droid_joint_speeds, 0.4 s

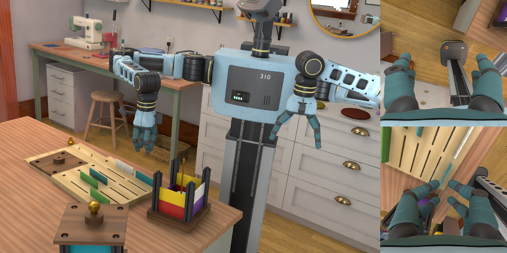R joints 94 80 -93 126 -89 90 43, 379 -301 154, 1 1 -100, -100 -5 -1, 14, tips 19 -15 131, 19 16 131, -19 15 131, -19 -15 131. L joints 101 53 -76 122 -72 105 -18, 370 169 277, 0 0 -100, 0 -100 0, 112, tips 19 66 131, 19 -66 131, -19 -66 131, -19 66 131. Torso joints 722. Base. Camera 1513 147 712, -90 -24 -36, -28 96 8

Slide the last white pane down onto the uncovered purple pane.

[-0.25, 0.55, -0.14, 0.04, -0.24, -0.28, 0.24, 0.87, 0.000, 0.000, 0.000, 0.000, 0.000, 0.000, 0.000, 0.000, 0.000, 0.000, 0.000, 0.000, 0.00, 0.00, 0.00, 0.00, 0.00, 0.00, 0.00, 0.00, 0.000, 0.000, 0.000, 0.000, 0.000, 0.000, 0.000, 0.000, 0.000, 0.000, 0.000, 0.000, 0.000, 0.000, 0.000, 0.000]
